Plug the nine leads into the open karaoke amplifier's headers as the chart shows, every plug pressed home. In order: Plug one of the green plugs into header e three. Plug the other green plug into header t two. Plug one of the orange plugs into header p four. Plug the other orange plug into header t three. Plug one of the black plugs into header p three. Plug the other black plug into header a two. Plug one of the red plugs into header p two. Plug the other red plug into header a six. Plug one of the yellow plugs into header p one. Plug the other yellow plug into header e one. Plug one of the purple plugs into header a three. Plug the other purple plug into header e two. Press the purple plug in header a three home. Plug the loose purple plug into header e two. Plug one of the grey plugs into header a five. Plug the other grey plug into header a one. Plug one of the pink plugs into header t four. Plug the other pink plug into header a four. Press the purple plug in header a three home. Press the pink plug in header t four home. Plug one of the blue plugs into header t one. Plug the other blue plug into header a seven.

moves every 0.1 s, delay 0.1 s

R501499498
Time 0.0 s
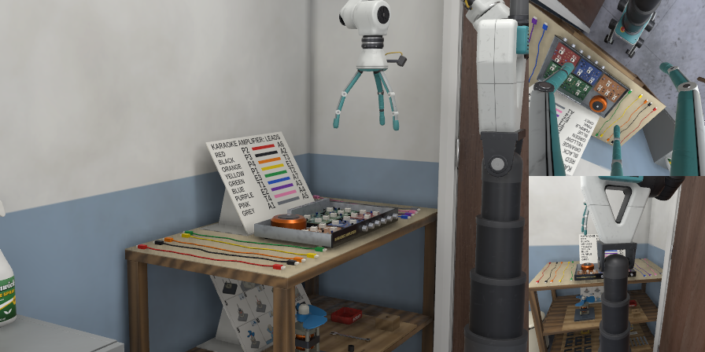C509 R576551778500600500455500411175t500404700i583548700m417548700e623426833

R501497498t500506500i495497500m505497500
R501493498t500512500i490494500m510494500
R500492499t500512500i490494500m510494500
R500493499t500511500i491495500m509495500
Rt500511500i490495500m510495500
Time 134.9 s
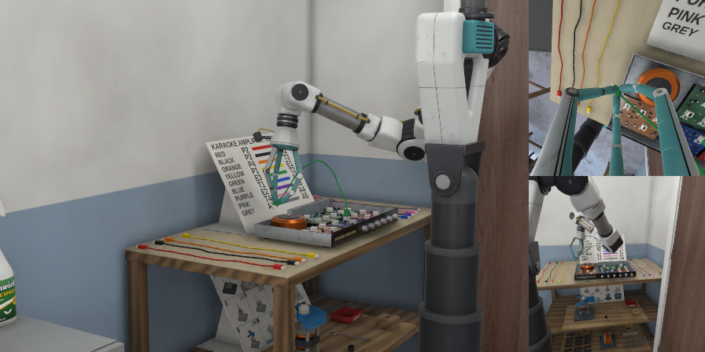C509 R515603783487597479567525570009t500493698i510506699m489506699e608563787

R567490510501460511500
R563491513502459512500m521496492
R559492517503458513500
R555494521504457514500
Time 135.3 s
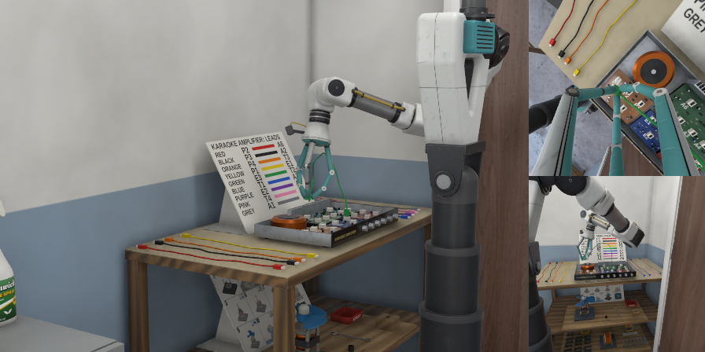C509 R536600786484596475526528592009t500493698i510506699m489506699e634553798

R552495524504457514500
R549496527505457515500
R545497528505457515500
R542498530506457515500
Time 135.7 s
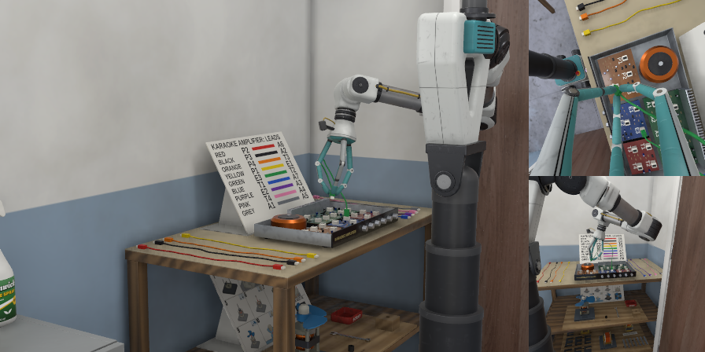C509 R553599794481594472476523594009t500493698i510506699m489506699e655543802

R539498531506457516500
R536499533506457516500
R534499534506457517500
R531500535507457518500
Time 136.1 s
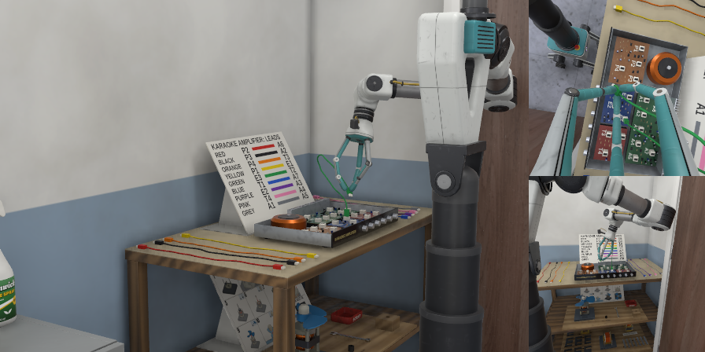C509 R566599804479593469432509573009t500493698i510506699m489506699e669530803

R529501535508457518500
R526502536508458519500
R523502537508458519500
R521503539509458519500
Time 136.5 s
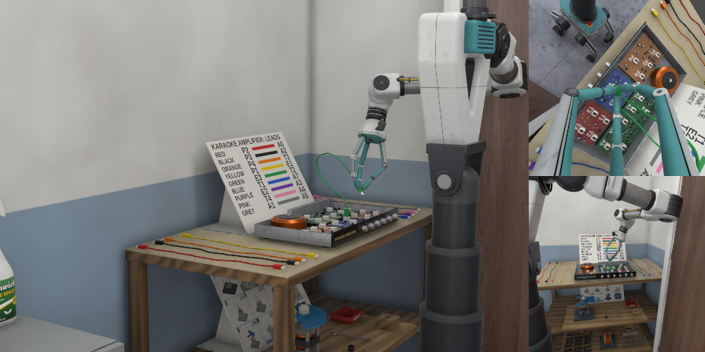C509 R575600816476591466407488534009t500493698i510506699m489506699e675520803

R518503539509458520500
R515504540510459520500
R511505541510459521500
R507506543510460521500
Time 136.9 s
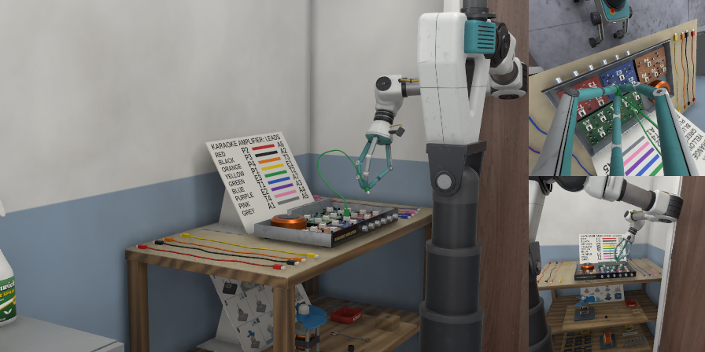C509 R581601829472588462407465487009t500493698i510506699m489506699e675521802

R503507544511460521500
R500510545511460521500
R498514543511461521500
R497523534510469517500
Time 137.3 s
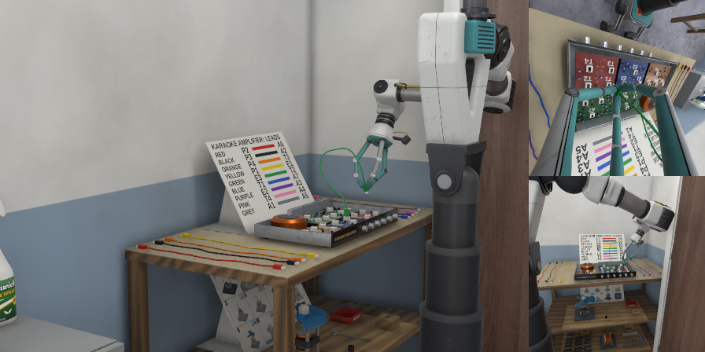C509 R582604844469586459433450445009t500493698i510506699m489506699e667531803

R497530523507478512500
R499530512505488507500
R500525504503494503500
R501515500
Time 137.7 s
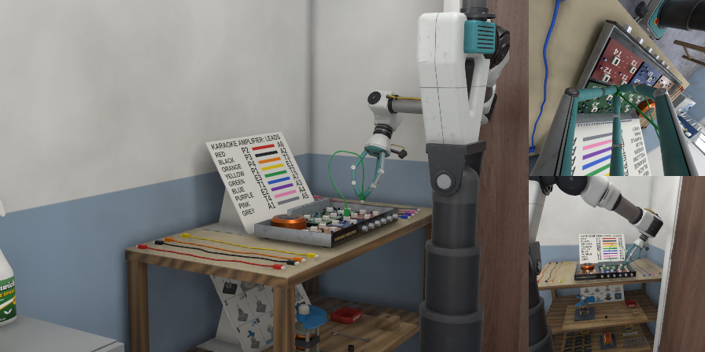C509 R581613852467584457456446428009t500493698i510506699m489506699e654538804

hold
hold
R500499498
hold
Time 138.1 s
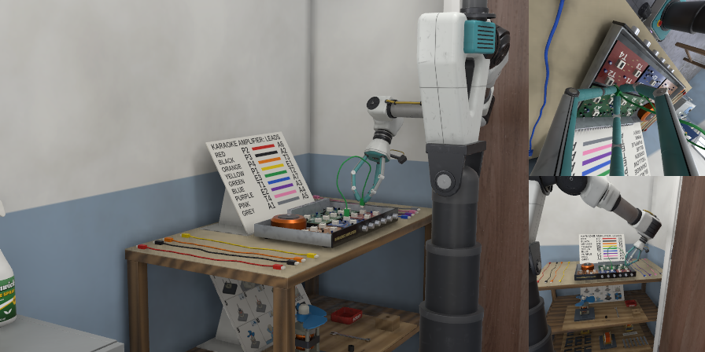C509 R581616852467584457457447427009t500493698i510506699m489506699e652540804

hold
hold
hold
hold
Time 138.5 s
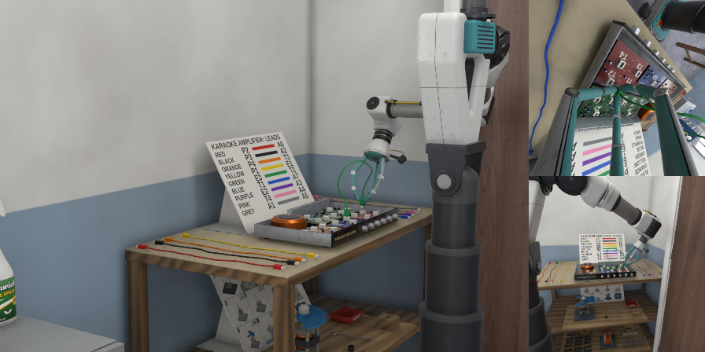C509 R581616852468585458457447427009t500493698i510506699m489506699e652540804

hold
R501497498
hold
hold
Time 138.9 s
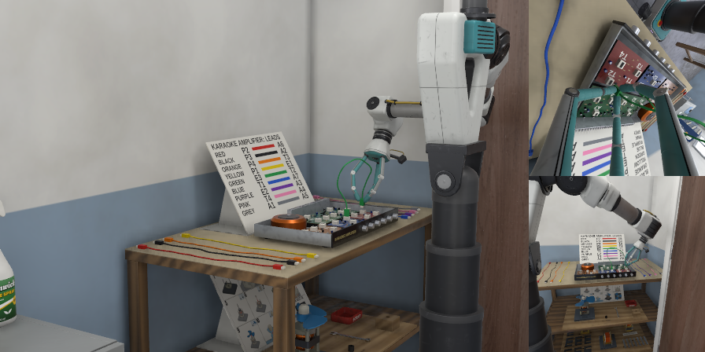C509 R581616852467584458457447427009t500493698i510506699m489506699e652540804

hold
R501502501496500500500
R502504503492500500500
R502505502492500499500
R501504499
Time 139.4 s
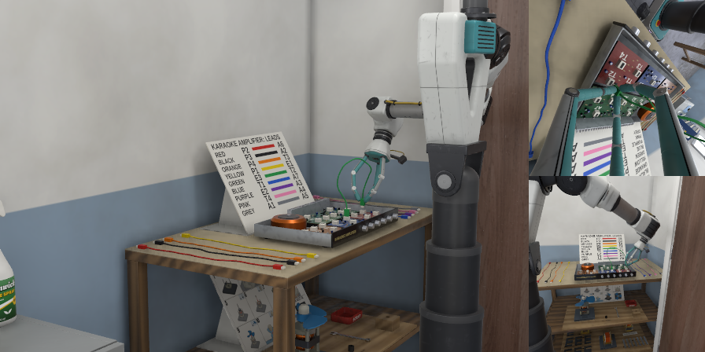C509 R581617853467583455457444429009t500493698i510506699m489506699e648540804

R501502497498500499500
R502501497
R501501498500500500500
R500501498
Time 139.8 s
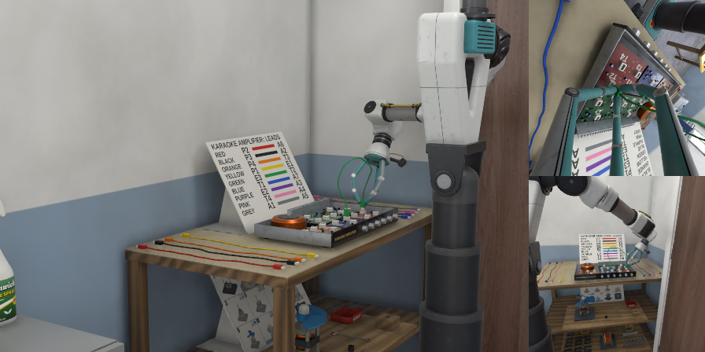C509 R582618853468581451457441432009t500493697i510506699m489506699e643541805

hold
hold
hold
R501498498
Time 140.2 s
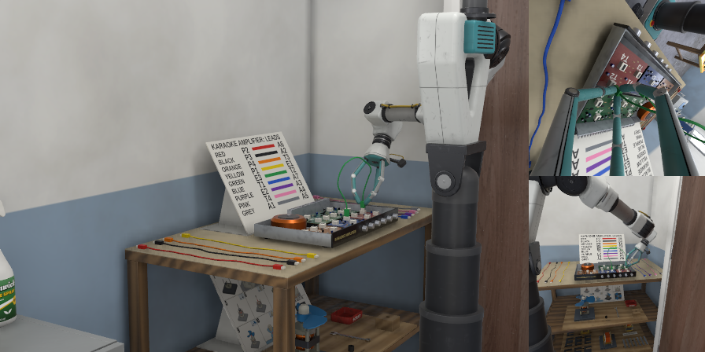C509 R581618853468581451457441432009t500493697i510506699m489507699e642541805

R501497498
R501496498
hold
R501498498
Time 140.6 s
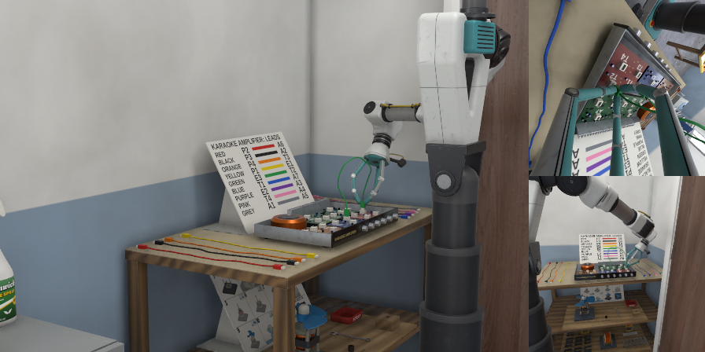C509 R582618853468581451457441432009t500493697i510506699m489507699e642540805

hold
R501500498
hold
R501501497
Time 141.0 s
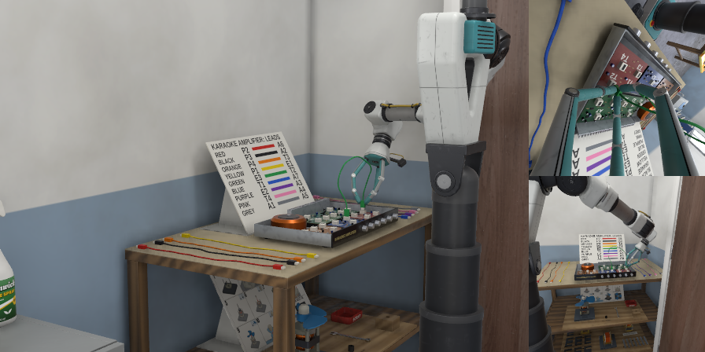C509 R582618853468581451457441432009t500493697i510506699m489507699e642540805

R501501497
R501502497
hold
R500501497
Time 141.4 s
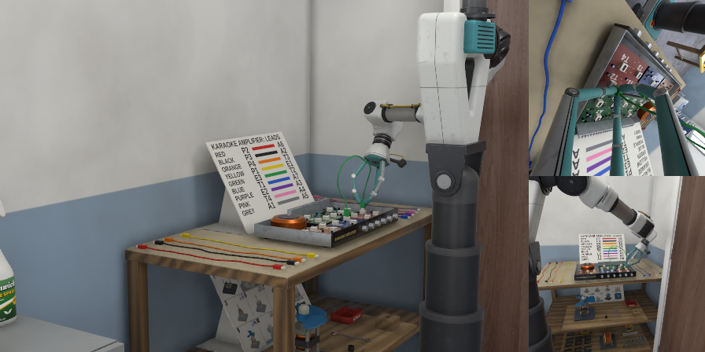C509 R582619853468581451457441432009t500493697i510506699m489507699e642541805

R500501497
hold
hold
hold
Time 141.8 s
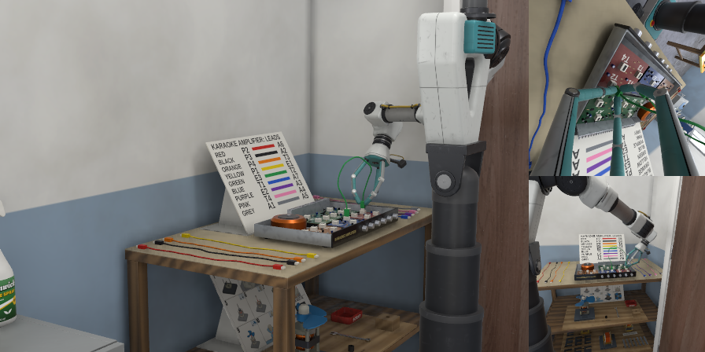C509 R582619853468581451457441432009t500493697i510507699m489508699e642541805

hold
hold
hold
hold
R500499496506500496500
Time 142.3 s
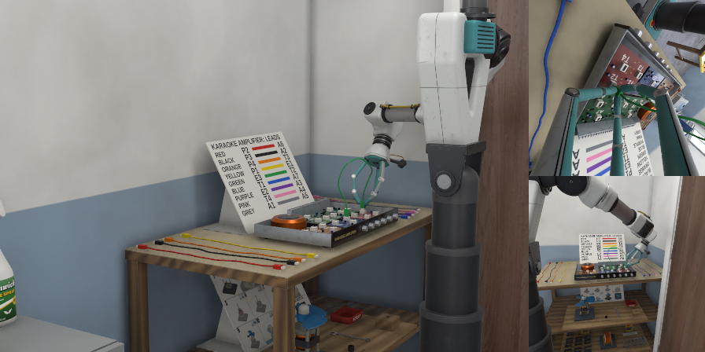C509 R582619853468581451457441432009t500493697i510507699m489508699e642541805

R500497495511500493500
R500496493517500489500
R499496492519500488500t500506497i485490493m516489493
R497496492520500487500
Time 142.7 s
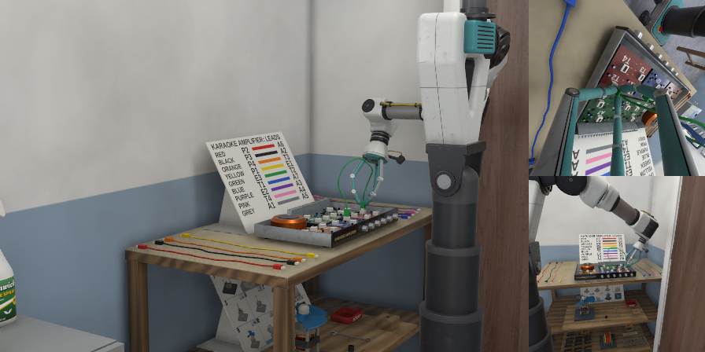C509 R582619853475588461453453425009t500494697i510507699m489508699e648541804

R496496492519500488500
R497497494514500491500i484495494m516492494
hold
hold
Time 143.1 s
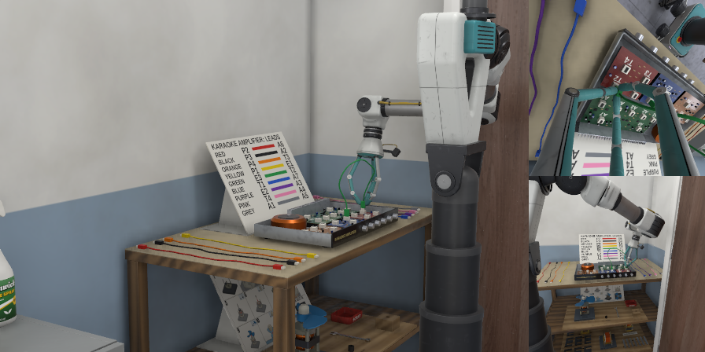C509 R582618853487597478448475418006t500495696i511503698m489505698e657539803

Ri483496494
Rm516493494
hold
Ri483497494
hold
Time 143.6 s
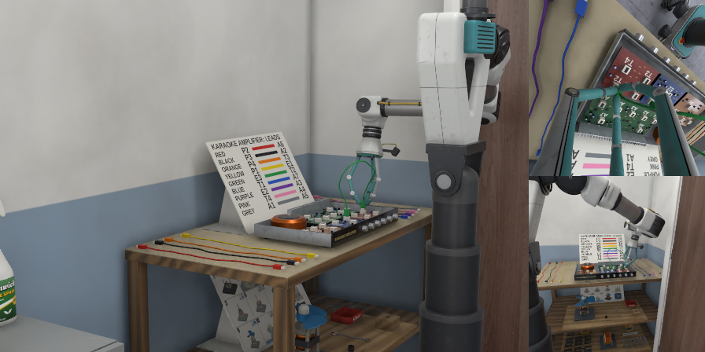C509 R582618853487597480448476418006t500495696i511503698m489506698e657539803

R500499499500502500500t500508497i479495492m520491492
R500500500499504499500i478494492m521491492
R500500500499505498500t500508497m522490491
R500501500499504498500
